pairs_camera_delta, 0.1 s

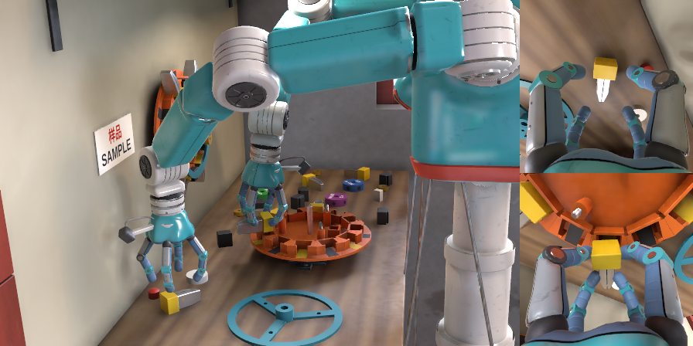R -1 92 1391, -8 94 32, -45 25 -85, 37, tips 0 -29 122, 28 0 122, 0 21 122, -19 0 122. L -156 186 1229, 5 96 29, -100 3 7, 67, tips 0 40 124, 41 0 123, 0 -40 123, -41 0 123. Base. Camera 592, -5 -96 -29

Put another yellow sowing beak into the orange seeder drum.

R: position x=+3 y=+4 z=-1 rotation rx=+0.5 ry=+0.6 rz=+0.4 grip=-15 thumb thumb_x=+0 thumb_y=+10 thumb_z=-3 index index_x=-15 index_y=+1 index_z=-5 middle middle_x=-2 middle_y=-13 middle_z=-6 ring ring_x=+15 ring_y=+1 ring_z=-7 | L: position x=+0 y=+0 z=+0 thumb thumb_x=+0 thumb_y=+0 thumb_z=+0 index index_x=+0 index_y=+0 index_z=+0 middle middle_x=+0 middle_y=+0 middle_z=+0 ring ring_x=+0 ring_y=+0 ring_z=+0 | base forward=+0 left=+0 turn_left=+0.0
